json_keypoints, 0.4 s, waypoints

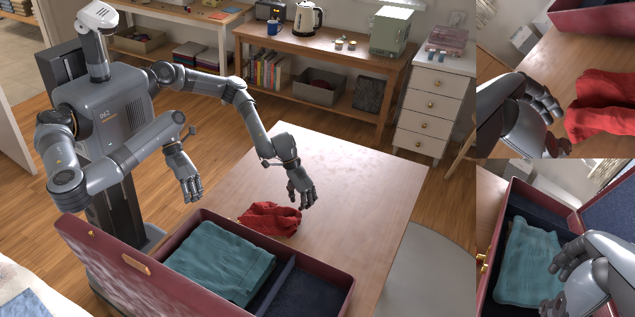R 444 -33 204, 7 -4 -100, 93 -37 8, 36, tips 17 20 123, 26 73 125, 6 73 124, -15 73 121. L 668 259 54, -1 1 -100, -97 25 1, 29, tips 17 -24 124, 26 -69 124, 6 -69 125, -15 -70 121. Base. Camera 1117 -671 1054, -48 62 -62, 80 60 -2
{"right": {"points": [435.6, -28.3, 323.9, 418.0, -22.3, 202.1, 470.0, -42.8, 206.5], "thumb": [16.8, 20.5, 123.5], "index": [25.9, 73.3, 124.8], "middle": [5.6, 72.6, 124.4], "ring": [-15.0, 73.4, 120.9]}, "left": {"points": [669.4, 257.6, 174.4, 644.3, 265.3, 54.8, 691.7, 252.9, 54.0], "thumb": [16.8, -23.9, 123.7], "index": [25.6, -69.3, 124.4], "middle": [5.6, -69.3, 124.5], "ring": [-14.6, -69.6, 120.7]}, "base": [0.0, 0.0, 0.000]}

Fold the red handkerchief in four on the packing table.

{"right": {"points": [436.1, -29.1, 324.1, 418.4, -22.9, 202.4, 470.0, -43.4, 206.6], "thumb": [16.9, 20.3, 123.5], "index": [26.1, 72.8, 124.5], "middle": [5.6, 72.6, 124.5], "ring": [-15.1, 73.3, 120.9]}, "left": {"points": [670.1, 256.9, 153.0, 646.0, 264.7, 33.2, 692.8, 251.1, 32.9], "thumb": [16.6, -23.7, 124.0], "index": [25.7, -69.6, 124.5], "middle": [5.6, -69.6, 124.6], "ring": [-15.0, -69.4, 120.8]}, "base": [0.0, 0.0, 0.001]}
